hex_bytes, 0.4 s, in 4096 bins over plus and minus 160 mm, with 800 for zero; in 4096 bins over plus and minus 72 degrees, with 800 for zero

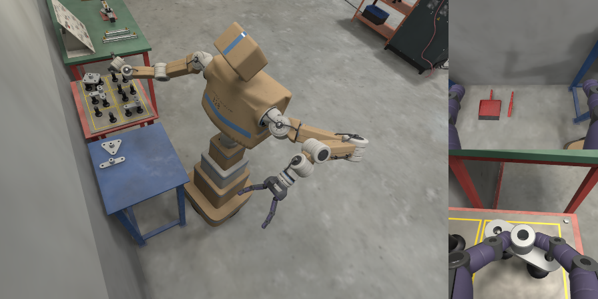R -601 1055 1329, -37 66 66, 87 0 49, 18, tips 0 -18 145, 0 16 146. L 206 802 299, -63 63 -46, -54 8 84, 126, tips 0 75 146, 0 -74 147. Base. Camera 1171, 10 82 56, 99 -12 0

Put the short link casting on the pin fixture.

7A17FC856800800800F8E800800800800800800800800800800800800000800800800800800800800800800
